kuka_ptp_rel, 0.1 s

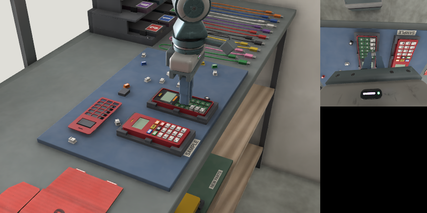R joints 8 32 25 108 -19 43 25, 535 93 61, 0 0 -100, -4 100 0, 12. Torso joints 482. Camera 301 816 556, 31 -76 -57, -92 -38 0

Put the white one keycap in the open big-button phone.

PTP_REL {A1 -0.15, A2 0.10, A3 -0.27, A4 0.20, A5 0.00, A6 -0.58, A7 0.77}
GRIP(8.1)
